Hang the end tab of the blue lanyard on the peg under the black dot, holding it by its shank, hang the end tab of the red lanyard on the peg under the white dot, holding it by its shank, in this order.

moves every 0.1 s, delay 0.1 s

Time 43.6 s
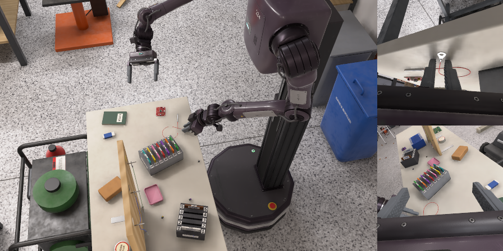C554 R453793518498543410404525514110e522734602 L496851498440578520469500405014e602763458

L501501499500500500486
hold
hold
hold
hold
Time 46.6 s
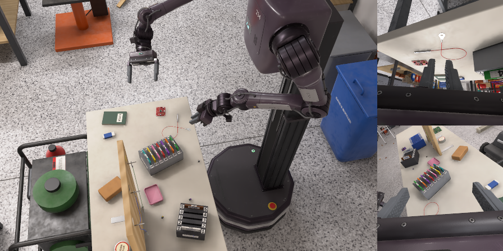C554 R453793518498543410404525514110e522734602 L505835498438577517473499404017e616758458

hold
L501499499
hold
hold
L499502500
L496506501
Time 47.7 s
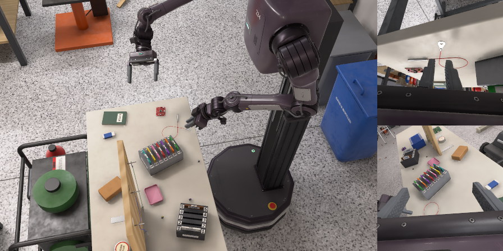C554 R452793518498543410404525514110e522734602 L498846499438577514477500403017e606761462

L494512501e485505498
L499507500
L501502500500500500500
hold
hold
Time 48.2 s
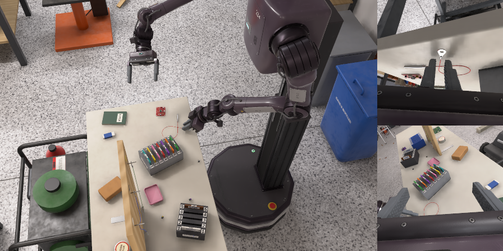C554 R453793518498543410404525514110e522734602 L496850500438577514478500403014e602762462

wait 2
L501501499
L501503499
L501504499
L501503499e494502496
Le495502495
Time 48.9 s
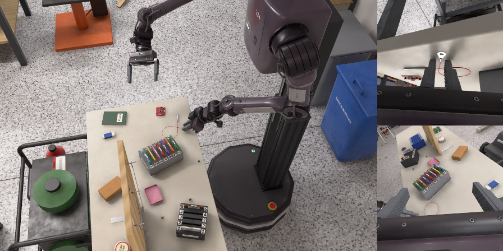C554 R453793518498543410404525514110e522734602 L496851500438577514477500403014e602763462

L501502499
hold
hold
L501502499500500499486
hold
hold
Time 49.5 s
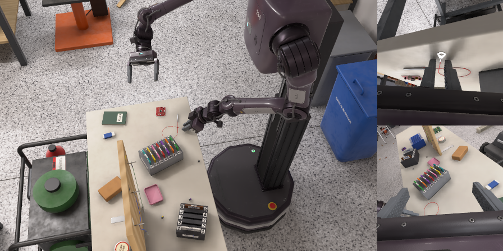C554 R453793518498543410404525514110e522734602 L496851500439578514478500403014e601763460

hold
L501502500500500500500
hold
L501499500500500501500
L500495500499501501500
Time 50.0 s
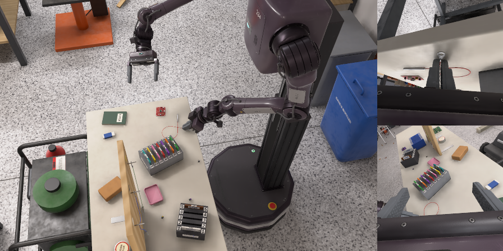C554 R453793518498543410404525514110e521734602 L496851500438577514478500403002e601763460

L499488501499503503500
L499481503498506505500
L499474504497508508500
L497466505497509510500
L495459507496511513500
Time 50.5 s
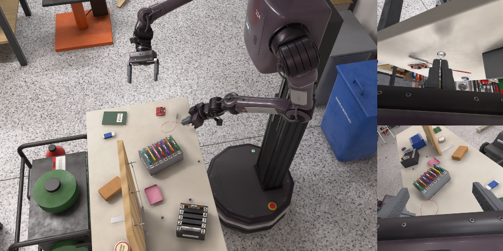C554 R453793518498543410404525514110e522734602 L494839502432571518467492406002e606762456

L495453509494514515500
L494448509491517518500
L493443510489520520500
L494440511487521522500
L494438511485521525500
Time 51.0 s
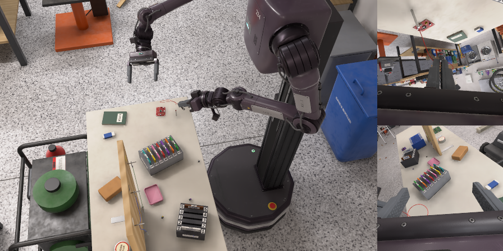C554 R453793518498543410404525514110e522734602 L491813507420552531447465423002e609762444

L495438509484521526500
L497439507483520526500
L499442506485518525500
L500447504487515523500
L501453503489512521500
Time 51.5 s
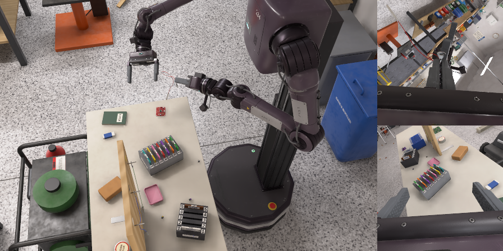C554 R453793518498543410404525514110e522734602 L489780512417524551452421460002e603761426

L502459502492510517500
L502465501494508514500
L501472501495506512500
L501480501497504508500
L501487500498502505500
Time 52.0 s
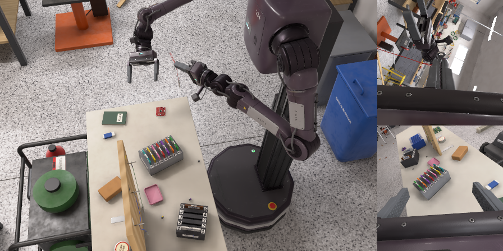C554 R453793518498543410404525514110e522734602 L489759513422508562473406479002e596759415

L501493499499501503500
hold
hold
hold
hold
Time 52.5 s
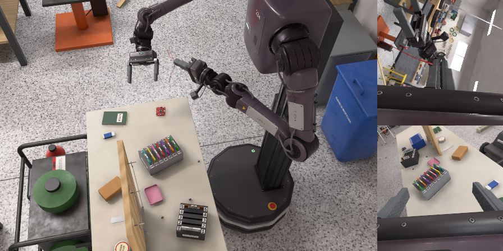C554 R453793518498543410404525514110e522734602 L489758513422507563476405480002e595758414

hold
hold
hold
hold
hold
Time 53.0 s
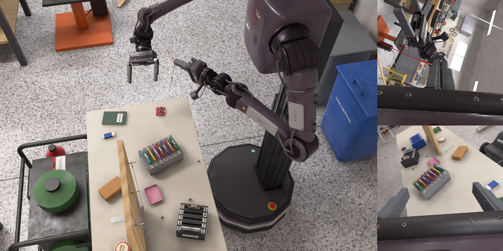C554 R453793518498543410404525514110e522734602 L489758513422507562475405480002e595758414

hold
hold
hold
hold
hold
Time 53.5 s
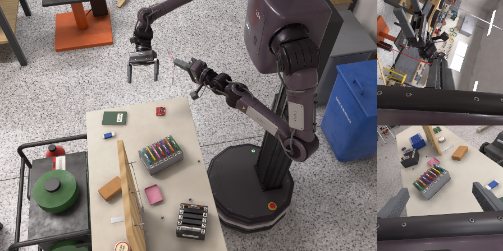C554 R453793518498543410404525514110e522734602 L489758513422507562475405480002e595758414

hold
hold
hold
hold
hold
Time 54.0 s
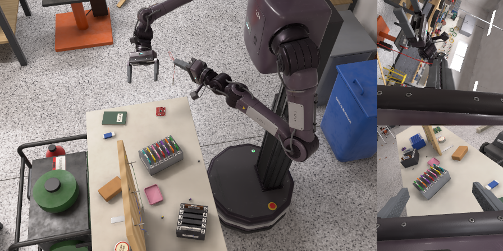C554 R453793518498543410404525514110e522734602 L489758513422507562475405480002e595758414

hold
hold
hold
hold
hold
L501497497499500502500
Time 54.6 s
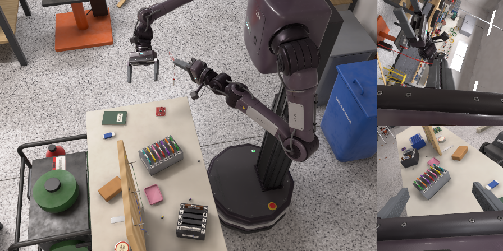C554 R453793518498543410404525514110e522734602 L489758513422507562475405480002e595758414

L499495493497501503500
L496491487494502506500
L494488481491502509500
L492484474488502512500
L489479467485503514500
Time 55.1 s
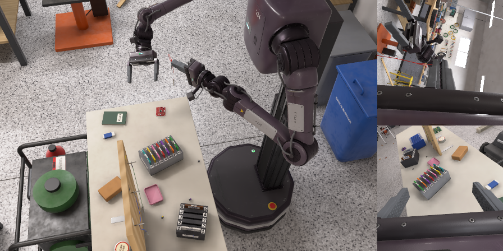C554 R453793518498543410404525514110e522734602 L486754507423506564486401492002e593756409

L487477459480503516500
L486476453477502516500
L487477448475502515500
L488480445474501513500
L490484442474500510500
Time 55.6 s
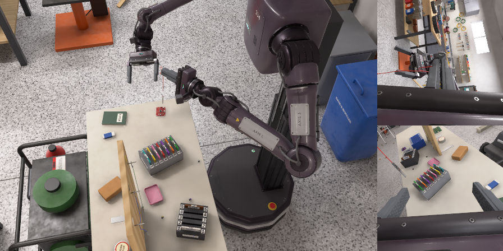C554 R453793518498543410404525514110e522734602 L478741482424511564516407534002e588739388

L492488440473499508500
L495492439473497505500
L498497438474496503500
L499500437475495501500
L501502436477494499500
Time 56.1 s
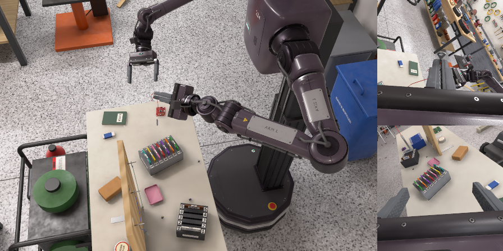C554 R453793518498543410404525514110e522734603 L474737447420532550522438575002e592702372

L503504436479493498500
L504505437481493497500
L505506436482493496500
L506507436483493496500
L507508436485493495500
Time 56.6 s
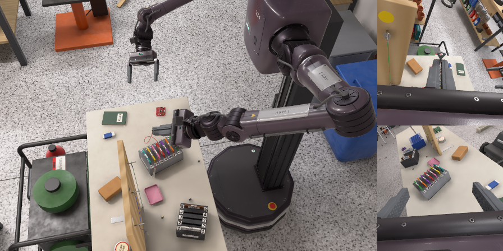C554 R453793518498543410404525514110e522734603 L475740412417551524509470595002e595666376

L507508436487492495500
L507509437488491495500
L508509439490491495500
L508508443492492496500
L508507448494492497500
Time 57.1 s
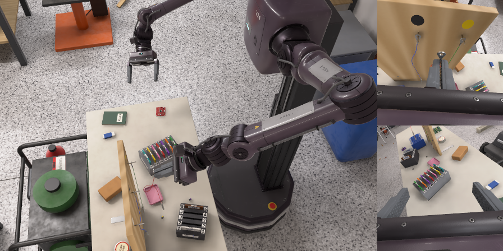C554 R453793518498543410404525514110e522734603 L478746373421561497491493599002e596658379

L507505458495493498500
L506504468496495499500
L504503479497496499500
L503501488
L502499495
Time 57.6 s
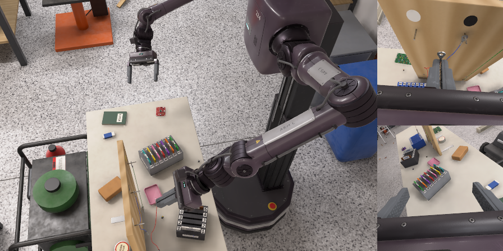C554 R453793518498543410404525514110e522734603 L480748356423563487482499598002e595660379

hold
hold
hold
hold
L501499502
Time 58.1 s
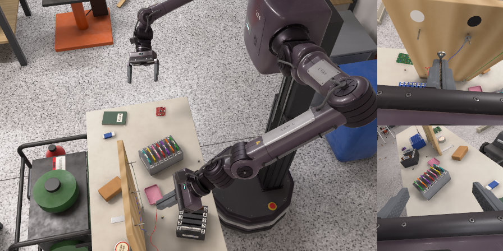C554 R453793518498543410404525514110e522734603 L480748356423563487482499598002e595660378

L501499504
hold
hold
hold
hold
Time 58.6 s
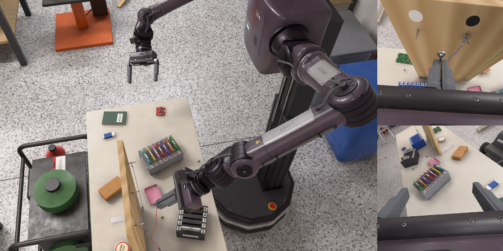C554 R453793518498543410404525514110e522734603 L480748357423563486482499598002e595660378

hold
hold
hold
hold
hold
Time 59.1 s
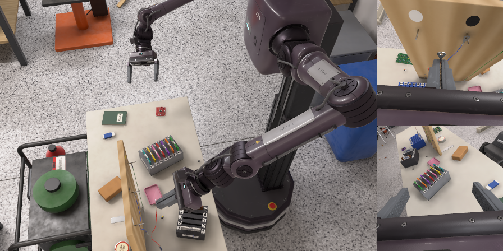C554 R453793518498543410404525514110e522734603 L480748357423563487482499598002e595660379

hold
L501500498
L499502493
L497505487
L495507482e491514493
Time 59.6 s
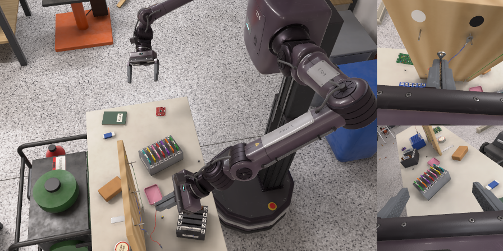C554 R453793518498543410404525514110e522734603 L479749353423563487482499598002e594662377

L494509480
L494508480
L496505486
L499502492
L501500497
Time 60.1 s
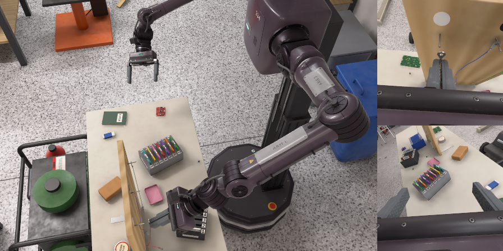C554 R453793518498543410404525514110e522734603 L476754344423563487482499598002e591669375

hold
hold
hold
hold
hold
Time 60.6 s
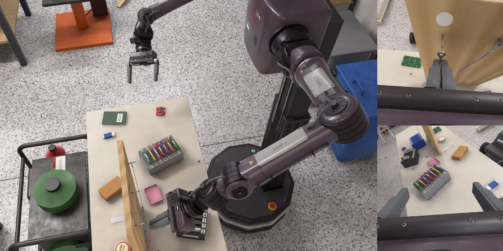C554 R453793518498543410404525514110e522734603 L476754344423563487482499598002e591670374

hold
hold
hold
hold
hold
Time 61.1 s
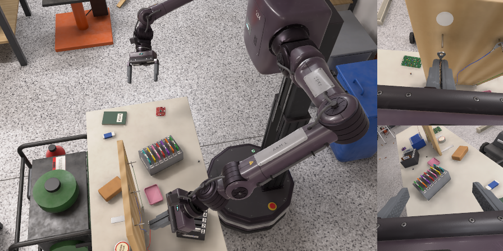C554 R453793518498543410404525514110e522734603 L476754344423563487482499598002e591670374

hold
hold
hold
hold
hold
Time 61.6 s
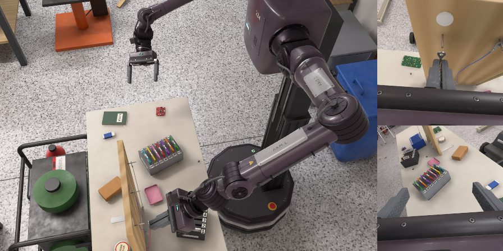C554 R453793518498543410404525514110e522734603 L476754344423563487482499598002e591670374

hold
hold
hold
hold
hold
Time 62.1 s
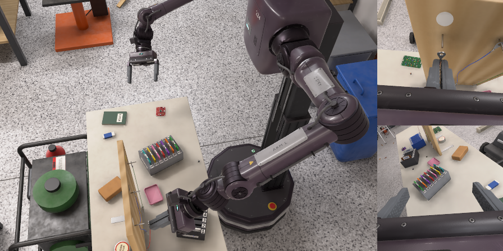C554 R453793518498543410404525514110e522734603 L476754344423563487482499598002e591670374

hold
hold
hold
hold
hold
hold
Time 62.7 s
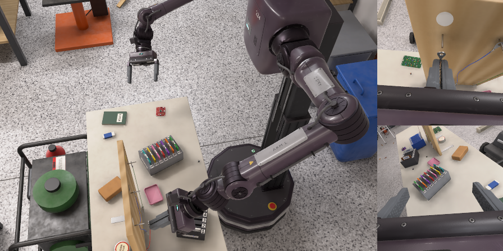C554 R453793518498543410404525514110e522734603 L476754344423563487482499598002e591670374

hold
hold
hold
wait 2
L499499501
L497499501
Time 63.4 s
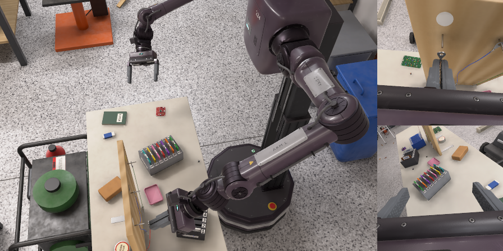C554 R453793518498543410404525514110e522734603 L475754344423563487482499598002e591670374

L497499501
L497499501
L498499501
L498498500
L497498500
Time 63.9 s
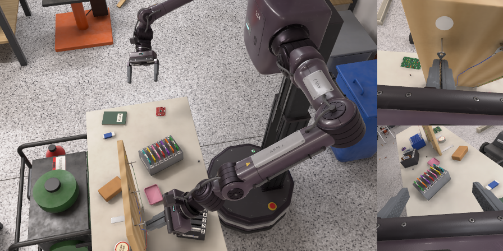C554 R453793518498543410404525514110e522734603 L473754343423563487482499598002e590673373

L497499501
L495499501
L494499500
L496500500
L497499501
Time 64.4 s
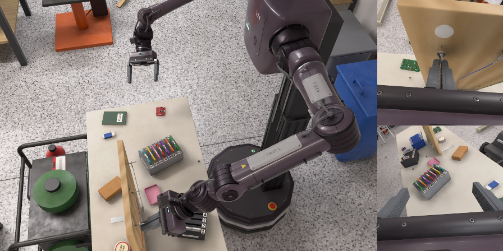C554 R453793518498543410404525514110e522734603 L469755343423563487482499598002e589677372

hold
hold
hold
hold
hold
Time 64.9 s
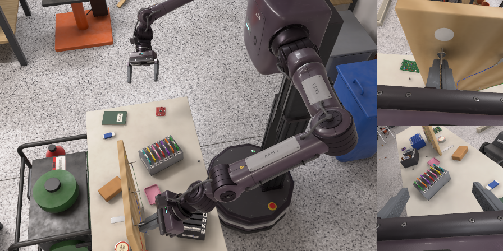C554 R453793518498543410404525514110e522734603 L468755342423563487482499598002e588679372

L504497502
hold
hold
hold
hold
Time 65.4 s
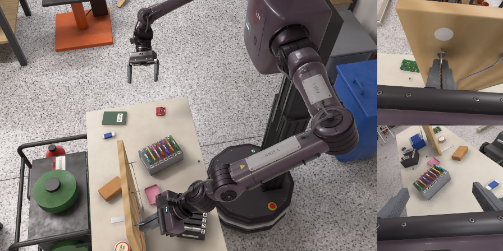C554 R453793518498543410404525514110e522734603 L468754343423563487482499598002e589678372

hold
hold
hold
hold
hold
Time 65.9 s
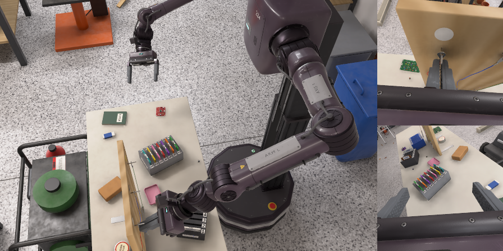C554 R453793518498543410404525514110e522734603 L468754342423563487482499598002e589678372

hold
hold
hold
hold
hold
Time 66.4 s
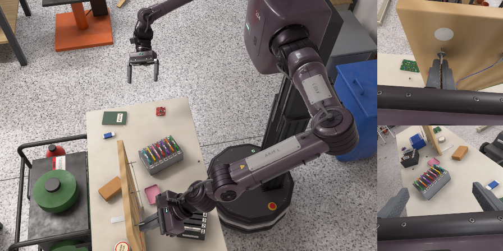C554 R453793518498543410404525514110e522734603 L468754342423563487482499598002e589678372

hold
hold
hold
hold
L503499502500500500518
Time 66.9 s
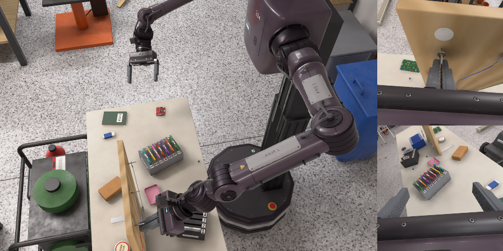C554 R453793518498543410404525514110e522734603 L468754342423563487482499598002e589678372

hold
hold
hold
hold
hold
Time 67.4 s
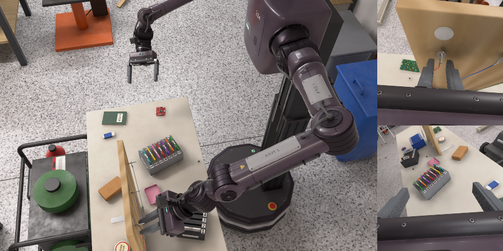C554 R453793518498543410404525514110e522734603 L469755343424563487482499598020e589678372

hold
L506496503
L511493504
L518488505
L526484507
L533478508
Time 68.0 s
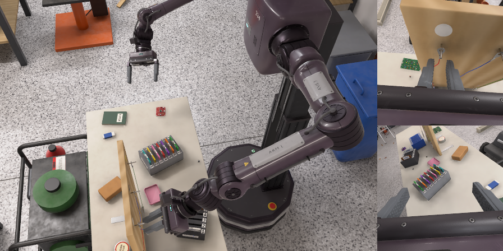C554 R453793518498543410404525514110e522734603 L473752343424563487482499598020e591673373

L536475508
L533476508
L526480507
L517486504
L510492502
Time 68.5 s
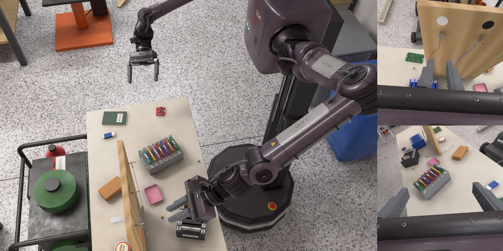C554 R453793518498543410404525514110e522734602 L491739347423563486482500598020e601652384

L505496502
L502498501
hold
hold
hold
hold
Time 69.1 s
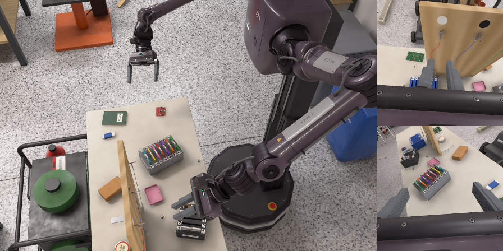C554 R453793518498543410404525514110e522734603 L492738347423563487482499598020e602651385

L500499501
L499500501
hold
hold
hold
hold
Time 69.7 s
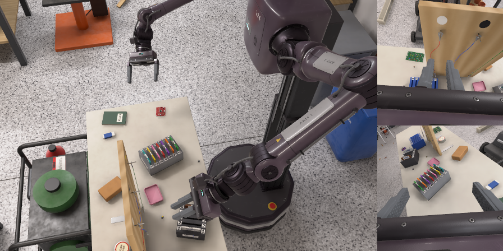C554 R453793518498543410404525514110e522734603 L492739347424563487482499598020e602651385

hold
hold
hold
hold
hold
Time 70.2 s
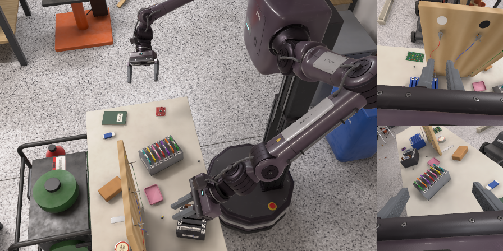C554 R453793518498543410404525514110e522734603 L492739347423563487482499598020e602651385

hold
hold
hold
hold
hold
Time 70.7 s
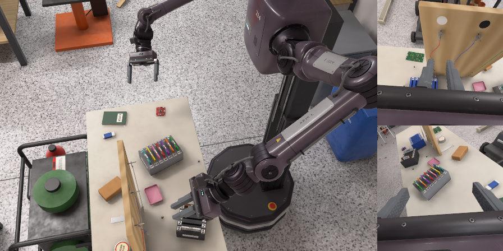C554 R453793518498543410404525514110e522734603 L492739347424563487482499598020e602651385

done
